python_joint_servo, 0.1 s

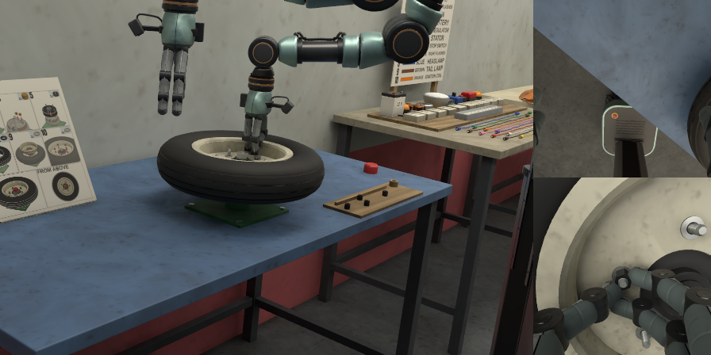R joints 14 11 71 10 -85 -73, 488 -321 134, 0 0 -100, 34 94 0, 0, tips 0 -8 144, 12 13 147, -12 -4 142. L joints 49 -15 46 -10 -96 101, 638 90 314, 0 0 -100, 0 -100 0, 126, tips 0 75 145, 12 -74 147, -12 -74 147. Torso joints 939. Base. Camera 506 1303 528, -3 -96 -27, -100 1 9
right.servo_j([0.238, 0.183, 1.236, 0.179, -1.476, -1.281])
right.gripper.move(0.000)
right.move_thumb(0.000, -0.008, 0.144)
right.move_index(0.012, 0.013, 0.147)
right.move_middle(-0.012, -0.004, 0.142)
left.servo_j([0.858, -0.264, 0.798, -0.173, -1.671, 1.756])
left.gripper.move(0.126)
left.move_thumb(0.000, 0.075, 0.145)
left.move_index(0.012, -0.074, 0.147)
left.move_middle(-0.012, -0.074, 0.147)
torso.move(0.939)
base.move(0.000, 0.000, 0.000)

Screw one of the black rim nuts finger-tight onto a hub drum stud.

right.servo_j([0.233, 0.180, 1.247, 0.169, -1.481, -1.252])
right.move_thumb(0.000, 0.018, 0.128)
right.move_index(0.012, -0.015, 0.133)
right.move_middle(-0.012, -0.015, 0.135)
left.servo_j([0.853, -0.265, 0.808, -0.175, -1.676, 1.755])
